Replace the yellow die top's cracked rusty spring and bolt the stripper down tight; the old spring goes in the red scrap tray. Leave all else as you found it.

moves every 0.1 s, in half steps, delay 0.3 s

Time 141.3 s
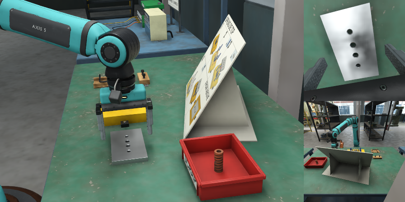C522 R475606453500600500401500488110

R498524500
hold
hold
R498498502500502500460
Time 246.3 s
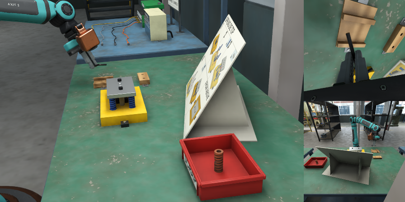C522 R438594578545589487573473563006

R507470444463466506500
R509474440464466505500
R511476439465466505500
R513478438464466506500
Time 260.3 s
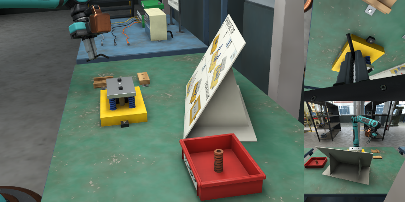C522 R441582563522592468573506569006

R491544572534530476500
R494552563535530476500
R498560551535530475500
R501566542535530476500
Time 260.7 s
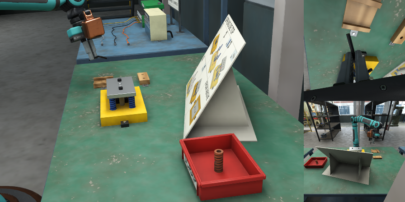C522 R439587576530593481583484554006

R504568531535530475500
R506570525535528476500
R507564516532528478500
R507554511528524480500
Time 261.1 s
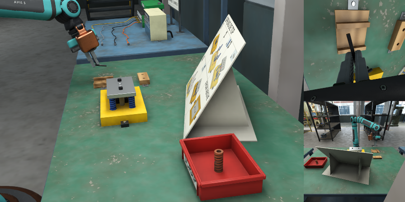C522 R439598584540591493587464534006

R505542505518516486500
R502532502510508492500
R500520500
hold
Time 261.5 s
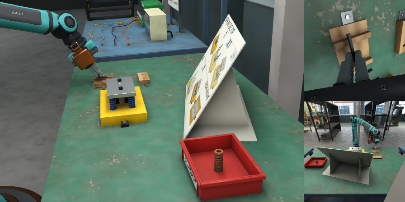C522 R441608587550586501586450514006

hold
hold
R498502498500500502512
hold
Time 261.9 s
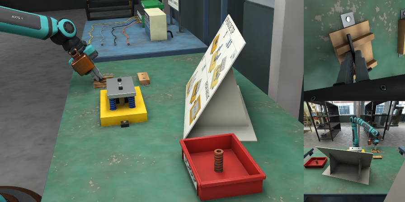C522 R441610587552585502585448512006

hold
hold
R498498498
R490486497
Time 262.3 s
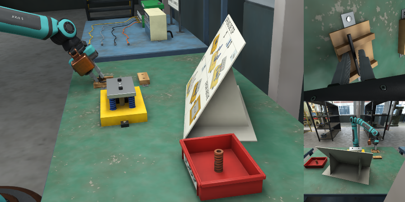C522 R441610587551586502585449512017

R482470498
R476450497
R474434496
R480418497
R484402496498500500540
R490398497500500500540
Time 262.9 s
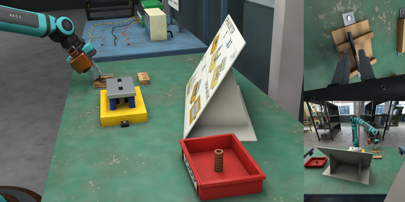C522 R438605586551586502585449512018

R494406499500500500540
R498436500500500500527
hold
hold
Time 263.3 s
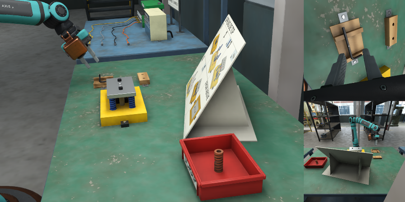C522 R436590586551586502585449512054

hold
hold
hold
hold
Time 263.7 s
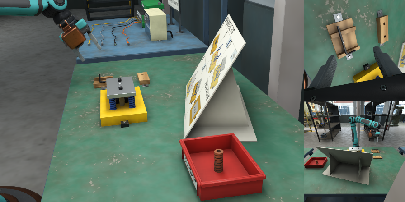C522 R436584586551586501585449512070

hold
hold
hold
hold
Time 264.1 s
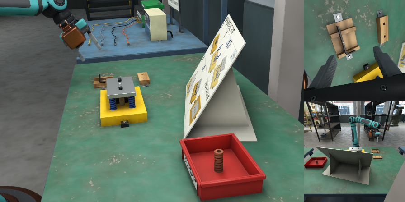C522 R436584586551586501585449512070

hold
hold
hold
hold
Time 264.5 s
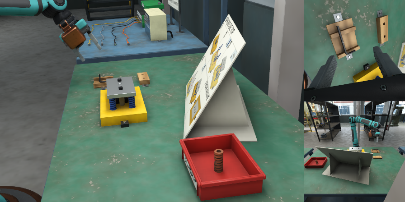C522 R436584586551586501585449512070

done
